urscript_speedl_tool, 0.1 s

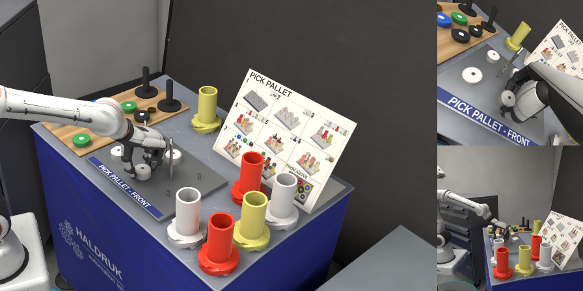R -172 1008 1248, 0 100 1, 69 -1 72, 47, tips 22 31 177, 34 99 178, 8 100 178, -15 61 79, -31 59 72. Base. Camera 1053, 4 59 81, 100 -6 0

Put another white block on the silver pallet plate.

speedl(in_tool([-0.009, 0.005, -0.174, 0.00, 0.00, 0.00]), a=5)
rq_move(145)
set_thumb([0.000, -0.053, 0.000])
set_index([0.000, 0.057, 0.000])
set_middle([0.000, 0.057, 0.000])
set_ring([0.004, -0.025, 0.054])
set_little([0.003, -0.019, 0.050])
set_base([0.000, 0.000, 0.00])
